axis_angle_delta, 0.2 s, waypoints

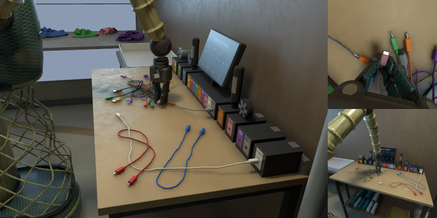R 719 -250 22, 3 5 -100, -81 59 0, 16. Base. Camera 564 -1401 523, 13 89 -43, 99 -13 2

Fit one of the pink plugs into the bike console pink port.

position: 0.0 0.0 2.6; rotation: -0.41 0.43 0.80 2.2; gripper: 0.0
base: 0.0 0.0 0.0
